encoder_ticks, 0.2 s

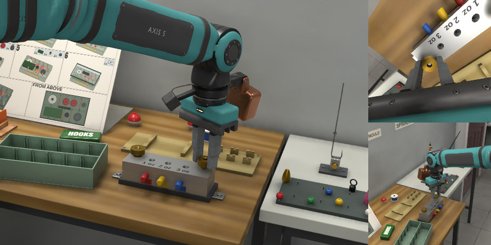R joints 2 1 107 0 71 5, 658 -24 74, 0 0 -100, 12 99 0, 29. Camera -188 -631 581, 73 57 -39, 64 -77 6
2073,2065,3269,2045,2855,2102,29

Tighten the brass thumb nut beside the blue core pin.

2074,2064,3271,2048,2852,2539,25
